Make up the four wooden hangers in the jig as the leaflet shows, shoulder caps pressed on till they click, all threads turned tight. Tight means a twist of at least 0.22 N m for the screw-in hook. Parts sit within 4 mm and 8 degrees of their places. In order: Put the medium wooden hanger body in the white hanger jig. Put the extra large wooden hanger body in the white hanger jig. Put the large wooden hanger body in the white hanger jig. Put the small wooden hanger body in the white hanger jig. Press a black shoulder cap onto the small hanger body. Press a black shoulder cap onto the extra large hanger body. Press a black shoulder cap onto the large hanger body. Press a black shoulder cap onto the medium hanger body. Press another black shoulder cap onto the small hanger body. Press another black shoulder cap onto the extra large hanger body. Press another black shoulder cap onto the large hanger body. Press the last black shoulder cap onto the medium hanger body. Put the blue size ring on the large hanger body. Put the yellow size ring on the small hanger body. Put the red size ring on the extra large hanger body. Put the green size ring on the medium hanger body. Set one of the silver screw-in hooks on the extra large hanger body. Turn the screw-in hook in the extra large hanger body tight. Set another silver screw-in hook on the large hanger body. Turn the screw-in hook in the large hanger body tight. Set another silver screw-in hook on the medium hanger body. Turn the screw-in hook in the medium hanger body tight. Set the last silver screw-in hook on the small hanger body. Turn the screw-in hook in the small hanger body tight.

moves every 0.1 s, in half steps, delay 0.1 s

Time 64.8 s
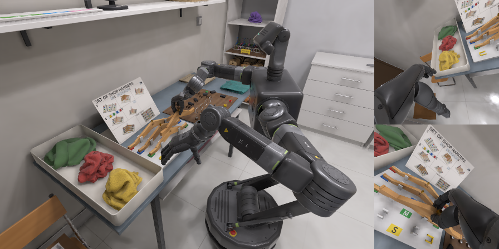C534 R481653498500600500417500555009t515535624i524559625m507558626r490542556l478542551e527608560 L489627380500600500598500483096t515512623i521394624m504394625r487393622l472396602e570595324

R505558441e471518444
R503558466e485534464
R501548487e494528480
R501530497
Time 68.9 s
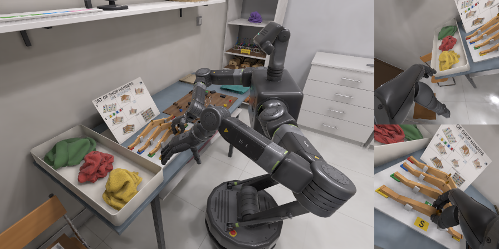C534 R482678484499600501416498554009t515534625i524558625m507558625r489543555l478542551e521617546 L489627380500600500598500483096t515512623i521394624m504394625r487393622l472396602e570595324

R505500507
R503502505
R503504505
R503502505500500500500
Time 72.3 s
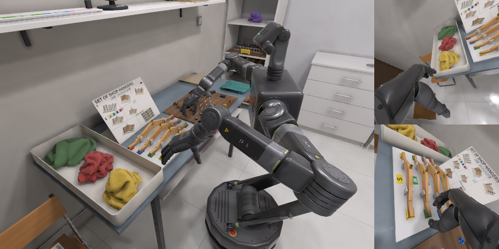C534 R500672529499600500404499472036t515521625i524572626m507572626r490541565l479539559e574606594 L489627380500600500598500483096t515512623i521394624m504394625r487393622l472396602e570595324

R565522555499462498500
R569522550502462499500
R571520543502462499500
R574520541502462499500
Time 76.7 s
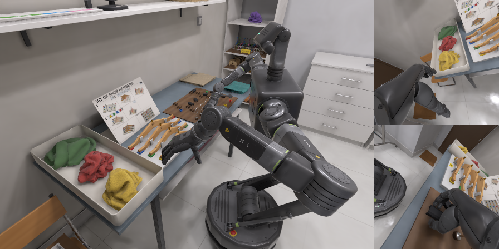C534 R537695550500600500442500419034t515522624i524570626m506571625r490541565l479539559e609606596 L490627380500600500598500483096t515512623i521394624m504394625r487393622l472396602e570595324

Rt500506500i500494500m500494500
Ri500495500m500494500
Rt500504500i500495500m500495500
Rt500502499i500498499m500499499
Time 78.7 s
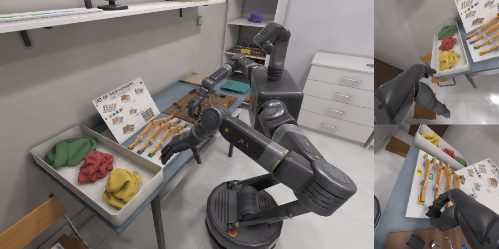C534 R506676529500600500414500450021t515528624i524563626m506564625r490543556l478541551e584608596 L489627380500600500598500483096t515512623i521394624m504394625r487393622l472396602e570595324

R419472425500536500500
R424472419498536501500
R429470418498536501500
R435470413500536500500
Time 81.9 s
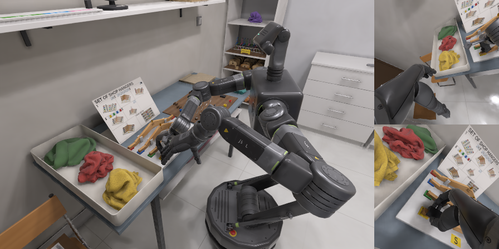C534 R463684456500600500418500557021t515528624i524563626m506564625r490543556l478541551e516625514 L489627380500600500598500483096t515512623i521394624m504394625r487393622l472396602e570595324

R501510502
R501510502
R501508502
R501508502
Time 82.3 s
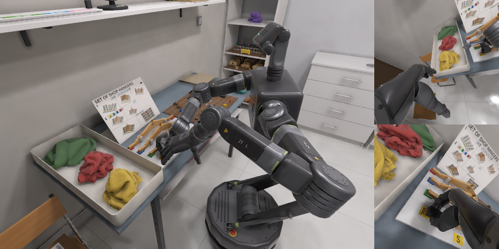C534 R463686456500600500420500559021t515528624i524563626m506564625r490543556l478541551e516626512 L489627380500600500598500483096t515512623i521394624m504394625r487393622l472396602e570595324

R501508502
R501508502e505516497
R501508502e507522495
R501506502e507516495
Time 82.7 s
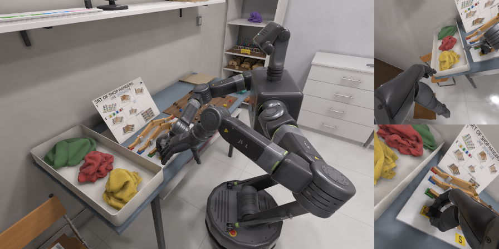C534 R462688456500600501419500559021t515528624i524563626m506564625r490543556l478541551e517628512 L489627380500600500598500483096t515512623i521394624m504394625r487393622l472396602e570595324

hold
Rt504517495r500501500l500501499
hold
hold
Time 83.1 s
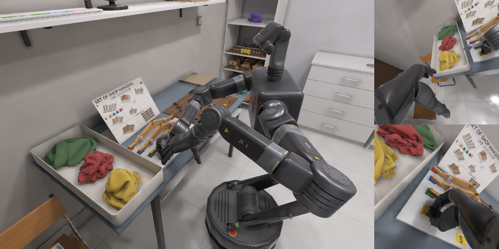C534 R463689456500600500420500559021t515528624i524563626m506564625r490543556l478542551e517630512 L489627380500600500598500483096t515512623i521394624m504394625r487393622l472396602e570595324

R501504502t503521493i498488496m499491496
R501508502t504527490i498485494m499488495
R501512502t504528490
R502516503
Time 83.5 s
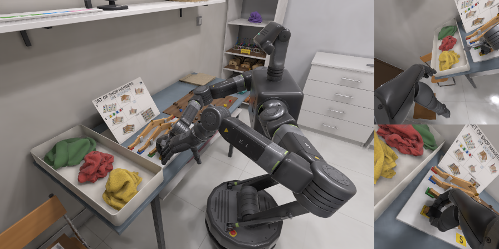C534 R462689456500600500420500559020t515528624i524563625m506564625r490543556l478542550e517630512 L489627380500600500598500483096t515512623i521394624m504394625r487393622l472396602e570595324

R504520502i497485495
R501524502
R501528502t503528490i498486496m500488495
R502532503
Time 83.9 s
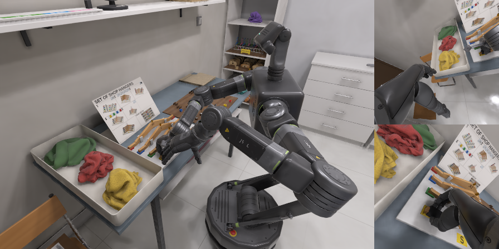C534 R462690456499600500420499559020t515528624i523563625m506563624r490543556l478542550e518631511 L490627380500600500598500483096t515512623i521394624m504394625r487393622l472396602e570595324

R502534503
R497500502500500500500
hold
hold
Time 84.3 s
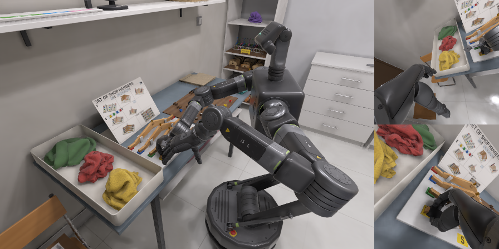C534 R462690456499600500420499559020t515528624i524563625m506563624r490543556l478542550e518631512 L490627380500600500598500483096t515512623i521394624m504394625r487393622l472396602e570595324

hold
hold
hold
Rt502521494i498490497m500492497
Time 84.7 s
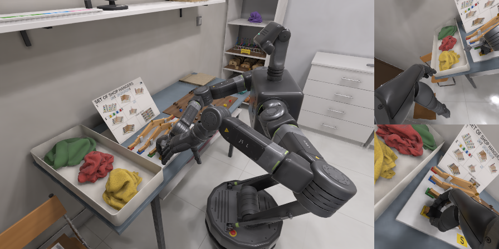C534 R462690456499600500420499560020t515528624i524562625m506563624r490543556l478542550e518631512 L489627380500600500598500483096t515512623i521394624m504394625r487393622l472396602e570595324

Rt501506498i499497499m500497499
R499500498t500499500i500501500m500501500
R500498500t500499500i500501500m500501500
R500498500t500499500i500502500m500502500
Rt501498500i500502500m500502500
Rt501495500i500508500m500506500r500499502l500499501
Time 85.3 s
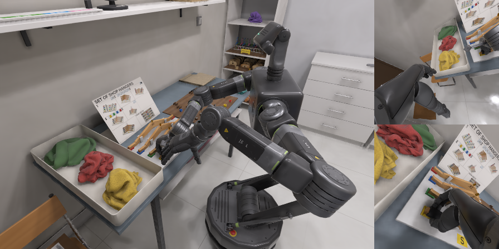C534 R462690456499600500420499559025t514525624i524564626m506565624r490543556l478542550e518631512 L489627380500600500598500483096t515512623i521394624m504394625r487393622l472396602e570595324

Rm500506501r500498503l500499503
Rt500498500r500498507l501498506
R501494502i500502500m500503501r500500504l501499504
R501476502t500498500i500503500m500504500r500499503
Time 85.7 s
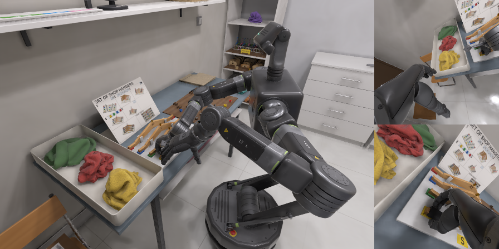C534 R462690456499600500420499559036t515521624i524572626m506571625r490541560l478541554e518631512 L489627380500600500598500483096t515512623i521394624m504394625r487393622l472396602e570595324

R502454503500504500500m500503500r500500502l501499503
R502428511499516498500
R506412520499526498500r500500502e487454499
R511410541500532500500r500500502l500500502e484436516
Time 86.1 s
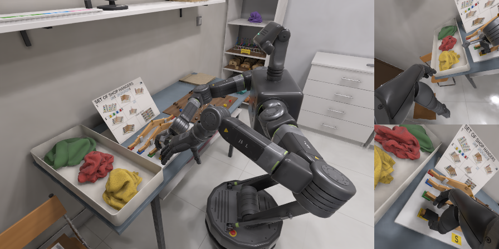C534 R462681456499600500423499563041t515519624i524575626m506574625r490541564l479539558e516627512 L489627380500600500598500483096t515512623i521394624m504394625r487393622l472396602e570595324

R517422566500536500500e485424537
R521446587502538499500r500499501e490426553
R526468601502536499500r500499501e498432567
R528488607501536497500e505438570
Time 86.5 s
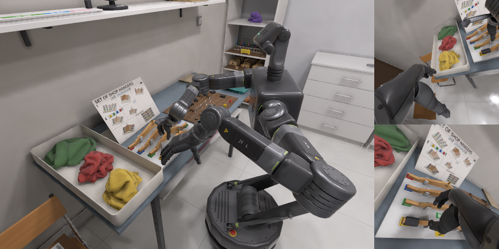C534 R465665468499600500440499580041t515519624i524575626m506574625r490541566l479539560e514613520 L489627380500600500598500483096t515512623i521394624m504394625r487393622l472396602e570595324

R528500607499538498500e509444566
R529508609499538498500e514448566
R529512609501536497500e517466564
R529514609501536497500e522468563
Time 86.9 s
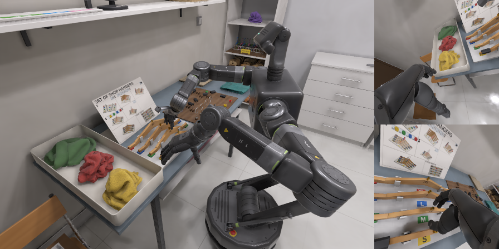C534 R470665490499600500463499593041t515519624i524575626m506574625r490540566l479539560e516601535 L489627380500600500598500483096t515512623i521394624m504394625r487393622l472396602e570595324

R529514609502538499500e525464561
R529512609500538500500e527472559
R528510607500536500500e529490560
R528512607499536498500
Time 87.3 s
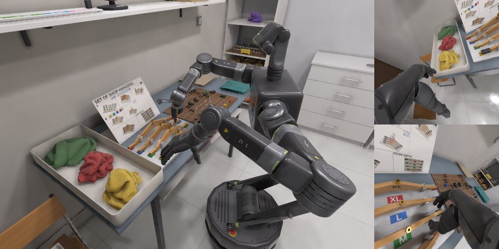C534 R477668515499600500493500600041t515519624i524575626m506574625r490540566l479539560e523595552 L489627380500600500598500483096t515512623i521394624m504394625r487393622l472396602e570595324

R529514609501538497500
R530514606502536499500
R528512607500536500500e540506558
R528512607500536500500e543504555
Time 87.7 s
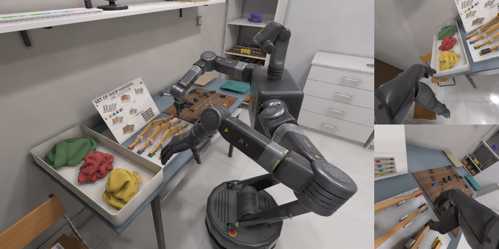C534 R482670535500600501516499599041t515519624i524575626m506574625r490540566l479539560e529597562 L489627380500600500598500483096t515512623i521394624m504394625r487393622l472396602e570594324

R528512607500536500500e541508549
R527512606500536500500e545508547
R528514607500536500500e540510540
R529512609500536500500e541508538
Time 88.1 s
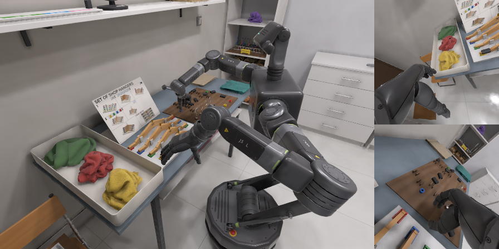C534 R488673557500600500541500591041t515519624i524575626m506574625r490540566l479539560e538598573 L489627380500600500598500483096t515512623i521394624m504394625r487393622l472396602e571594324

R530512606500536500500
R530512606500538500500
R527514606500536500500
R527514606502536499500
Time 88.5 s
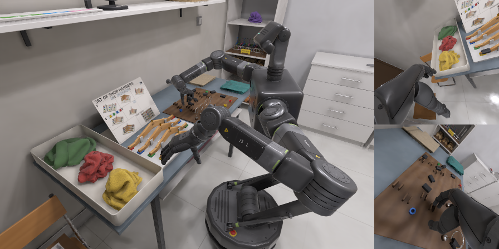C534 R493676579500600500564500577041t515519624i524575626m506574625r490540566l479539560e546600581 L489627380500600500598500483096t515512623i521394624m504394625r487393622l472396602e571594324

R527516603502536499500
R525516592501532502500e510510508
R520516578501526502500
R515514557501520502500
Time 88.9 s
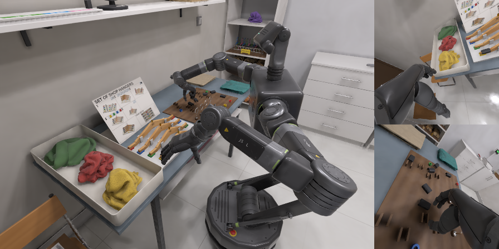C534 R499680600501600499581500558041t515519624i524575626m506574625r490540566l479539560e550604583 L489627380500600500598500483096t515512623i521394624m504394625r487393622l472396602e571594324

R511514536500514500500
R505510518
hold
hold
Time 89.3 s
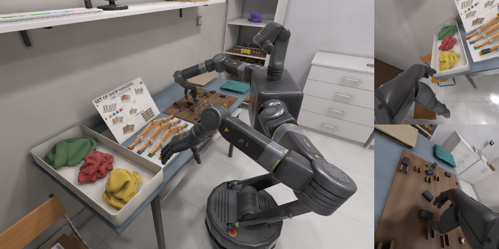C534 R501683609500600499587500549041t515519624i524575626m506574625r490540566l479539560e550606583 L489627380500600500598500483096t515512623i521394624m504394625r487393622l472396602e570594324

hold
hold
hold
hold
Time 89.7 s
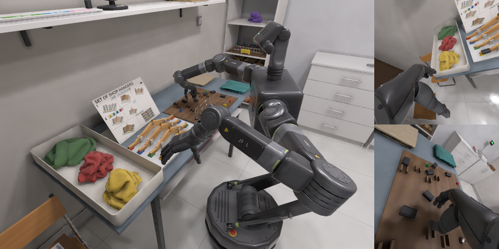C534 R501683609500600500587500549041t515519624i524575626m506574625r490540566l479539560e550606583 L489627380500600500598500483096t515512623i521394624m504394625r487393622l472396602e570594324

hold
R488498508500488500500t500498500i500502500m500503500
R476498519500474500500
R469498526502466499500m500502500
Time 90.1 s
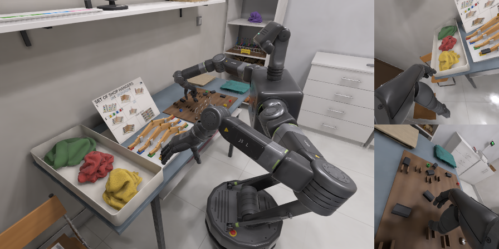C534 R499683610500600499584500554043t515518624i524576626m506576625r490540566l479539560e549606582 L489627380500600500598500483096t515512623i521394624m504394625r487393622l472396602e570594324

R469498529502466499500
R468498527500466500500
R469498529501464502500
R469498526501464502500
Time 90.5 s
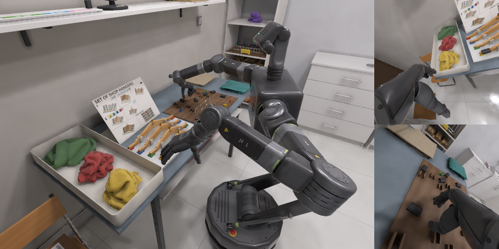C534 R493683615501600500570500571045t515517624i524577626m506577625r490540566l479539560e547607581 L489627380500600500598500483096t515512623i521394624m504394625r487393622l472396602e570594324

R469498526501466502500
R471498525500468500500
R474498523500470500500
R485498513501482502500
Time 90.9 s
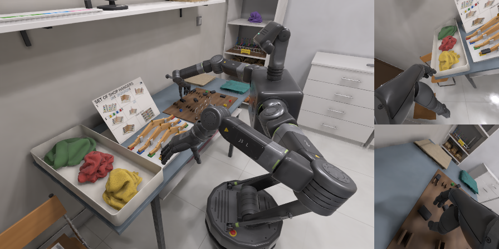C534 R487683621501600500550500586045t515517624i524577626m506577625r490540566l479539560e546607580 L489627380500600500598500483096t515512623i521394624m504394625r487393622l472396602e570594324

R495498506501494502500e499494498
R501498502
hold
hold
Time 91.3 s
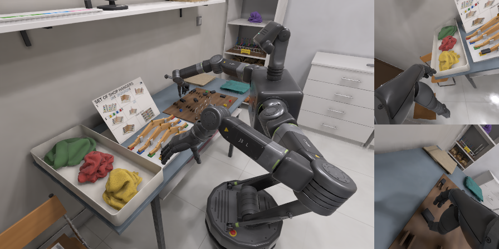C534 R485683623500600500543500590045t515517624i524577626m506577625r490540566l479539560e545607580 L489627380500600500598500483096t515512623i521394624m504394625r487393622l472396602e570594324

hold
R503520501
R503540501500502500500
R503550501
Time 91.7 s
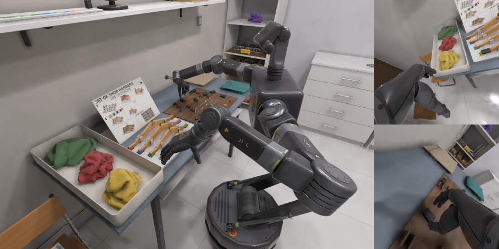C534 R485686623501600500543500590045t515517624i524577626m506577625r490540566l479539560e545608580 L489627380500600500598500483096t515512623i521394624m504394625r487393622l472396602e570594324

R502546499t500503500i500496500m500497500
R502534499t500506500i500494500m500495500
R500518500i500494500m500495500
R500506500t500505500i500494500m500495500
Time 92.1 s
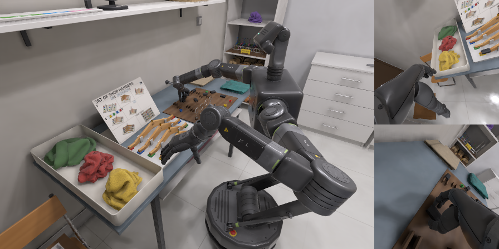C534 R485694623501600500544500590037t515521624i524572626m506573625r490540566l479539560e543614577 L489627380500600500598500483096t515512623i521394624m504394625r487393622l472396602e570594324

Rt500504500i500494500m500495500
Rt500504500i500494500m500495500
Rt500504500i500494500m500495500
Rt500499500i500499500m500495500
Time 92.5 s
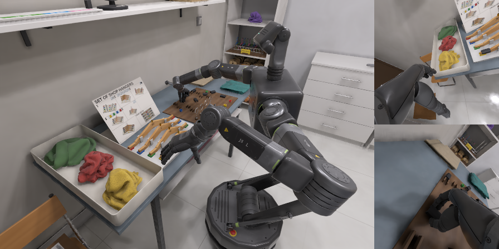C534 R485695623500600500544500590027t515525625i524566626m506567625r490540566l479539560e543615577 L489627380500600500598500483096t515512623i521394624m504394625r487393622l472396602e570594324

Rt500499500m500495500
Ri499500499m500495500
Rm500495500
Rm500497500
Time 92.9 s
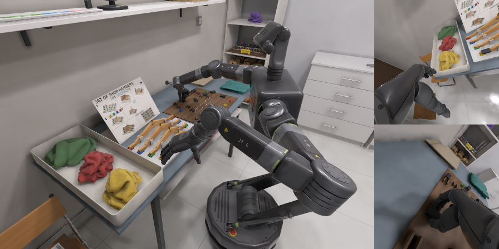C534 R485695623500600500544500590026t515523625i524566626m506562626r490540566l479539560e543615577 L489627380500600500598500483096t515512623i521394624m504394625r487393622l472396602e570594324

Rt501509498i500496499m500498498r500500499l500500499
Rt501516496i499493498m500496497r500500497l500500497
R502488499t502520495i499491498m499493496l501500497
R502468499500498500500m499492497r500500497
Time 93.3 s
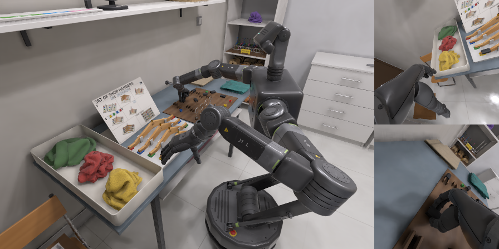C534 R485695623501600500544500590022t515526624i524564625m507561625r490540564l479539558e543615577 L489627380500600500598500483096t515512623i521394624m504394625r487393622l472396602e570594324

R496454488498488501500t502517496i499491498r500500497l501501498
R491456465498474501500r500500497l500500498e527454525
R486464449500464500500m500491496r500500497l500500498e528456522
R485474440500462500500r500500497l500500498e524464517
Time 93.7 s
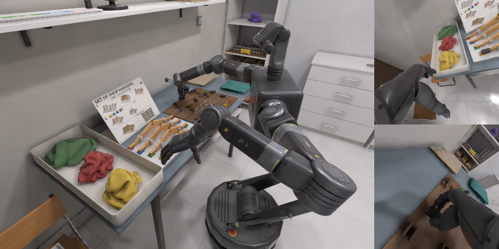C534 R484687618500600500533500595022t515526624i524564625m506561625r490540561l479540555e547608581 L489627380500600500598500483096t515512623i521394624m504394625r487393622l472396602e570594324

R483480436500462500500
R483484436500462500500r500501498l500501498
R481484438500462500500
R481486438500462500500
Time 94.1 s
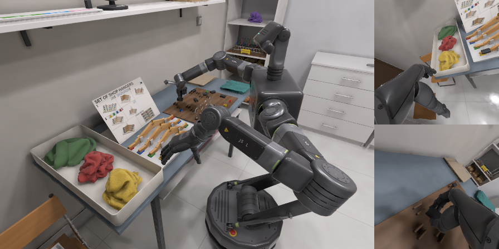C534 R480683605500600500505499600022t515526624i524564625m507561625r491540558l479540553e551602584 L489627380500600500598500483096t515512623i521394624m504394625r487393622l472396602e570594324

R483488436498462501500m499492497r499501499l500501499
R483490436498462501500e504486502
R483490436500462500500
R483490436500462500500r500501499l500501499
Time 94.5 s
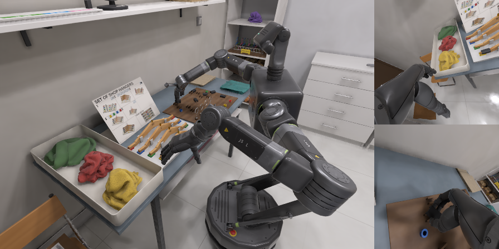C534 R476681590500600501474499597022t515526624i524564625m506561625r490541557l478541552e552599584 L489627380500600500598500483096t515512623i521394624m504394625r487393622l472396602e570595324

R483490436498462501500
R483490436498462501500
R483490436500462500500e494488495
R483490436500462500500
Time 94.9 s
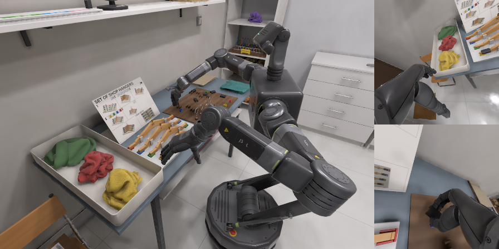C534 R473679578500600500452500588022t515526624i524564625m506561625r490542556l478542551e552598584 L489627380500600500598500483096t515512623i521394624m504394625r487393622l472396602e570595324

R482492435500460500500
R483494436500462500500
R483496436500462500500
R481498438498462501500e486496490
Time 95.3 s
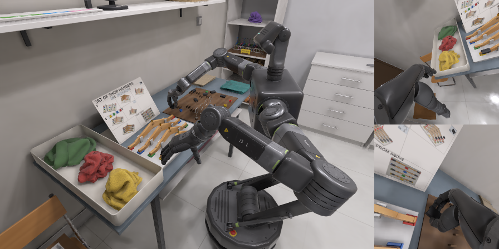C534 R469678565500600501429499571022t515526624i524564625m506561625r490542556l478542551e550597583 L489627380500600500598500483096t515512623i521394624m504394625r487393622l472396602e570594324

R483504436497462499500e481496486
R482510439500462500500e481500486
R487520453500466500500
R493530473500474500500
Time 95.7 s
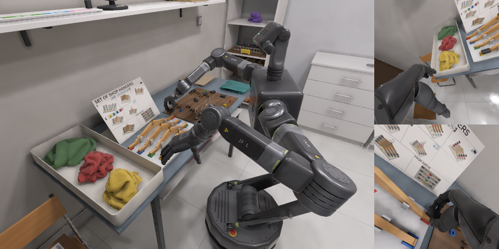C534 R465680551500600500411500546022t515526624i524564625m506561625r490542556l478542551e546597580 L489627380500600500598500483096t515512623i521394624m504394625r487393622l472396602e570595324

R499526491498486501500
R502514499498494501500
hold
hold
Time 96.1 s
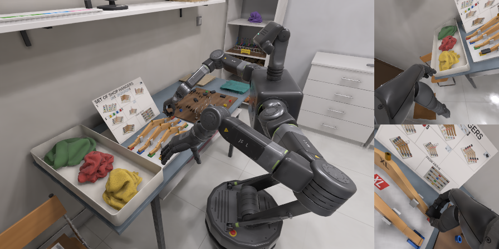C534 R464684549500600500408500540022t515526624i524564625m506561625r490542556l478542551e545599580 L489627380500600500598500483096t515512623i521394624m504394625r487393622l472396602e570595324

hold
R500500500
R498504501502504499500
R497508502502506499500
R499510503502504499500
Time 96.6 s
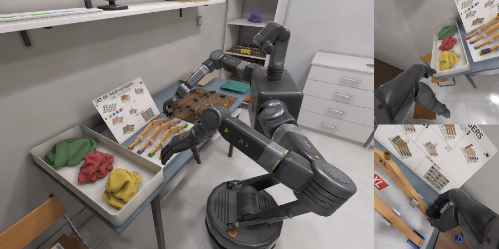C534 R464684549500600501409500542022t515526624i524564625m506561625r490542556l478542551e545599580 L489627380500600500598500483096t515512623i521394624m504394625r487393622l472396602e570595324

R499510503
R501510502
R501510502
R501508502
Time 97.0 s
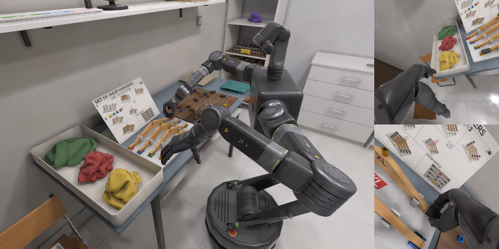C534 R464687550501600501410500543022t515526624i524564625m506561625r490542556l478542551e544601579 L489627380500600500598500483096t515512623i521394624m504394625r487393622l472396602e570595324

R501508502
R502510499
R502510499
hold
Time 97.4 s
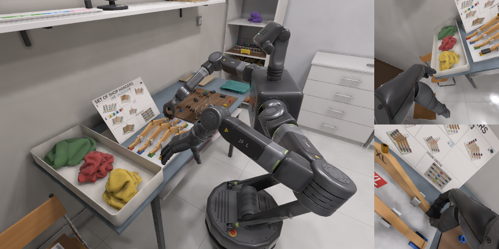C534 R464689550501600501410500543022t514526624i524564625m506561625r490542556l478542551e543602578 L489627380500600500598500483096t515512623i521394624m504394625r487393622l472396602e570595324

R501502502
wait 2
R501504502t503523493i498488496m500490495r500501500
R501510502t503527491i498486495m500487494
R501514502t503529490i498484494m499486494
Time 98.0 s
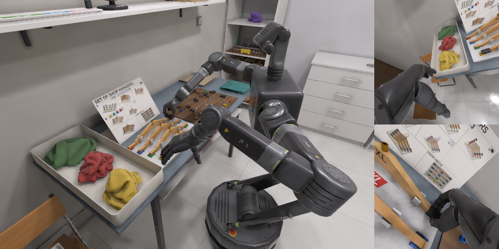C534 R464689550500600501410500543021t514526624i523563625m506561625r490543556l478542551e543602578 L489627380500600500598500483096t515512623i521394624m504394625r487393622l472396602e570595324

R503518501i498485495e494502495
R503522501t504529490m499487495
R503526501
R504530502t504530490i498487496m499487494
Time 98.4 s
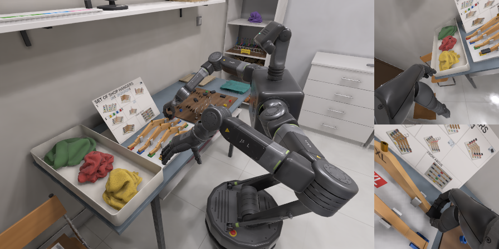C534 R464690550500600501410499543020t514526624i524562625m506560625r490543556l478542551e543602578 L490627380500600500598500483096t515512623i521394624m504394625r487393622l472396602e570594324

R503532501
R503536501
R497502502500500500500
hold
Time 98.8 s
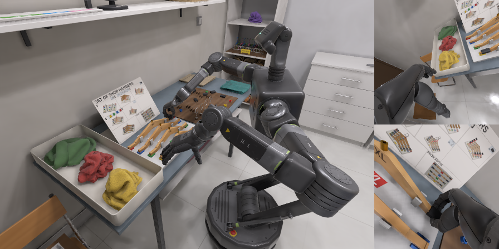C534 R463690550499600501410499543020t513525624i523562625m505559624r490543556l478542551e542603577 L490627380500600500598500483096t515512623i521394624m504394625r487393622l472396602e570594324

hold
hold
hold
hold
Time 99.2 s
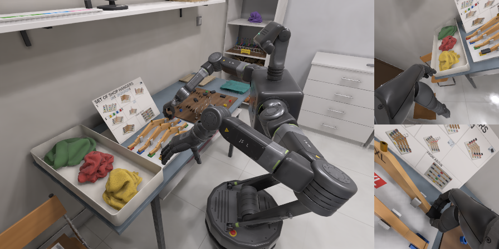C534 R463690550499600501410499543021t513525624i523562625m505559624r490543556l478542551e543603578 L489627380500600500598500483096t515512623i521394624m504394625r487393622l472396602e570594324

Rt504529490m500488495
Rt502514497i499494499m500494498
R498502501t500499500i500501500m500499500
Rm500501500
R498500501t500499500i500502500m500502500
Rt500499500i500502500m500503500
Rt500498500i500504500m500504500
